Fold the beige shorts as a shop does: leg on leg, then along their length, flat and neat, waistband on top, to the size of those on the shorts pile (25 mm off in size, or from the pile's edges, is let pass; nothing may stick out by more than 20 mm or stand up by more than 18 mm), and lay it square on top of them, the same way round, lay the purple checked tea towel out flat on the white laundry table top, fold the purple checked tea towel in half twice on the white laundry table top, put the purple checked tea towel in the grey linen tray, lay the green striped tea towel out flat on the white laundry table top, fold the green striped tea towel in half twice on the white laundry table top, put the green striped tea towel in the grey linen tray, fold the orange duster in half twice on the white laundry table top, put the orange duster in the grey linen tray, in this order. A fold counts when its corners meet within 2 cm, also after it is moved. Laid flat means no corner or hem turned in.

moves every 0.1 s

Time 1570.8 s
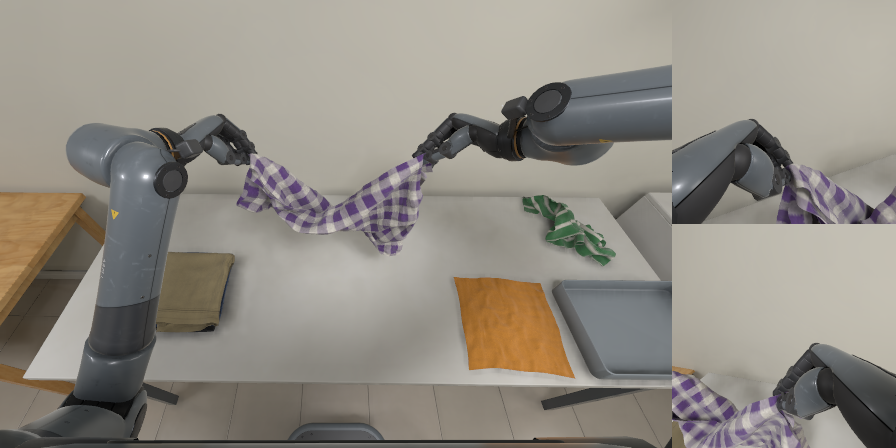C552 R541588359429571500500499600000t515541624i524550625m506552626r487548621e609506268 L460588361551582526502530404000t514455621i524444625m506448623r487450621e421618260 E500552

hold
hold
hold
hold
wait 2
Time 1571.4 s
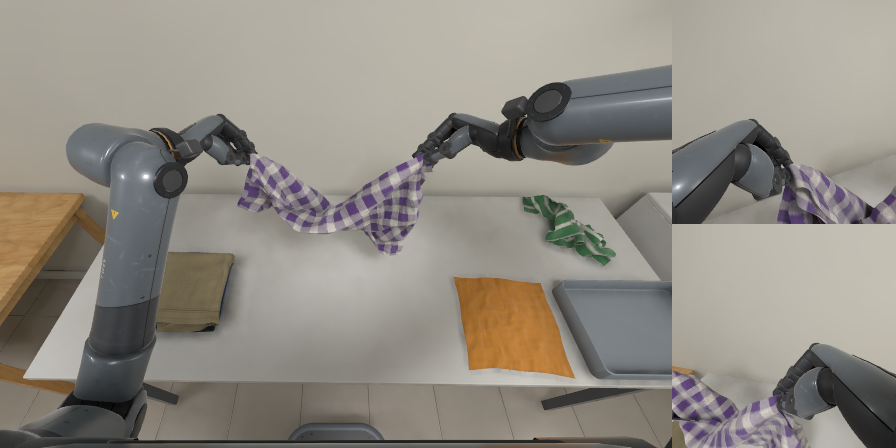C552 R541588359429571500500499600000t515541624i524550625m506552626r487548621e609506268 L460588361551582526502530404000t514455621i524444625m506448623r487450621e421618260 E500552

hold
hold
hold
R499499500
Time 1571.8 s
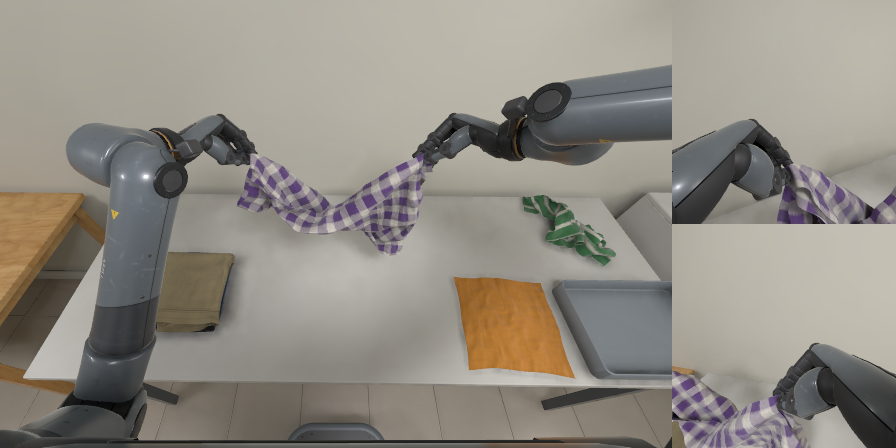C552 R541588359429571500500499600000t515541624i524550625m506552626r487548621e609506268 L460588361551582526502530404000t514455621i524444625m506448623r487450621e421618260 E500552

R494498499500498500500
R486496497500496500500
R478493495500494500500
R472489494500492500500
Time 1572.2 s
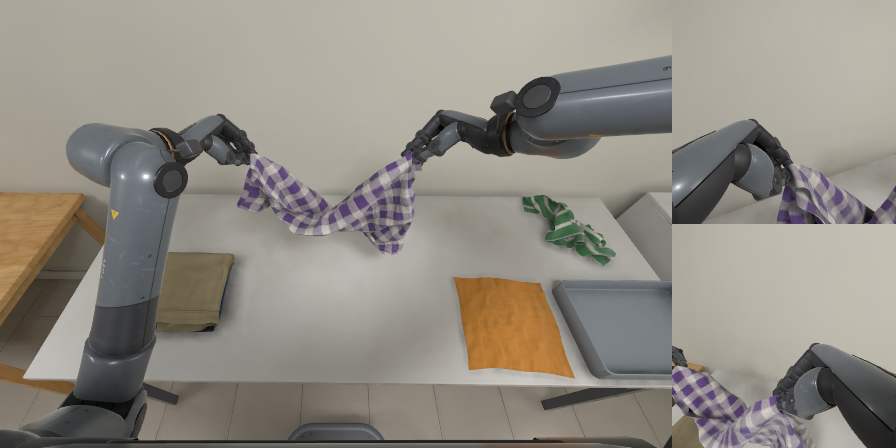C552 R535586358429571496494499600000t515541624i524550625m506552626r487548621e607506270 L460588361551582526502530404000t514455621i524444625m506448623r487450621e421618260 E500552

R470487493500491500500e499503505
R471485492500491500500e502506503
R473483492500492500500e504508502
R477482492500493500500e507511502
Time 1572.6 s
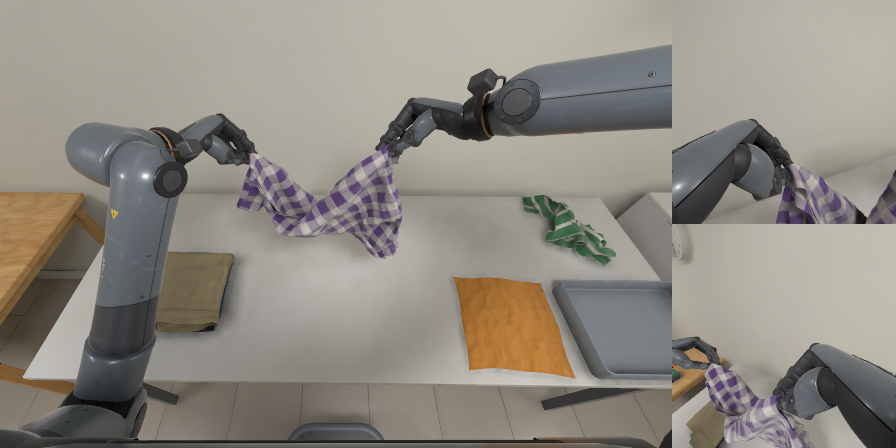C552 R521579354431571486479500598000t515542624i524550625m506552626r487548621e608507272 L460588361551582526502530404000t514455621i524444625m506448623r487450621e422618260 E500552

R481482493500494501500e510515501
R486483495500496501500e510517500
R489483496500497500500e510518500
R491483496500497500500e510518500
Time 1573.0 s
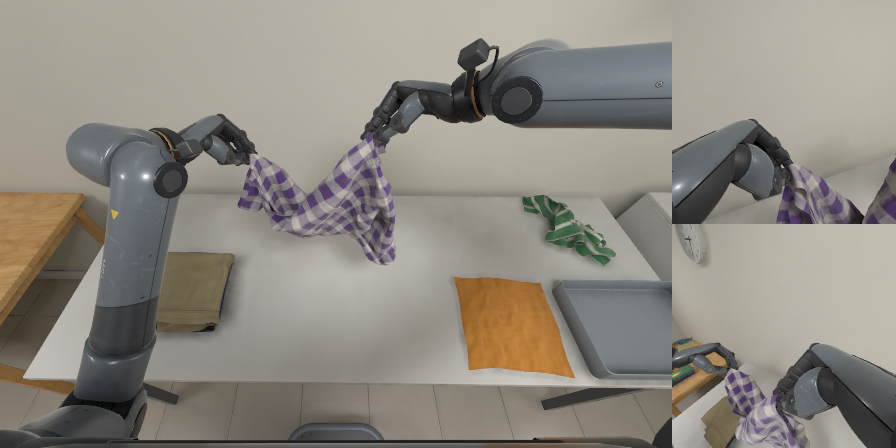C552 R515572352432571481473500596000t515542624i524550625m506552626r487548621e612514272 L460588361551582526502530404000t514455621i524444625m506448623r487450621e421618260 E500552

R493482497e509518500
R495481498500499501500e507516500
R497479499e507516500
R499478499500501500500e507515499
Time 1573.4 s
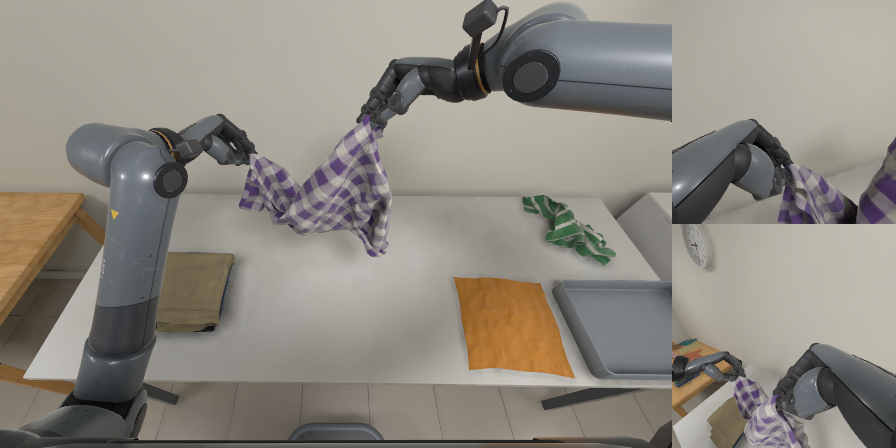C552 R513563351432571480472500596000t515542624i524550625m506552626r487548621e615521272 L460588361551582526502530404000t514455621i524444625m506448623r487450621e421618260 E500552

R502477500500502500500e506513498
R505476501500504500500e506513497
R508475503500505500500e506512496
R510475503500506501500e505510496
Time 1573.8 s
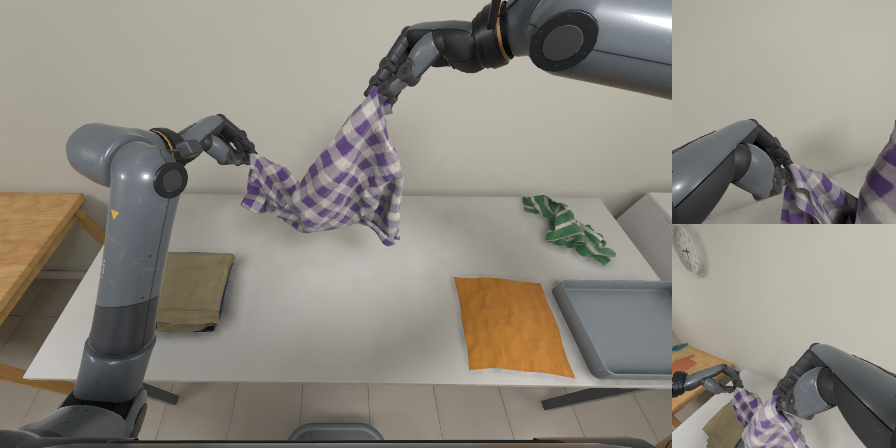C552 R516553352431571485479500598000t515542624i524550625m506552626r487548621e618527270 L460588361551582526502530404000t514455621i524444625m506448623r487450621e421618260 E500552

R512476503500507501500e505510495
R513477503500508500500e504509496
R514478503500508500500e504508496
R513480503500507500500e503506497
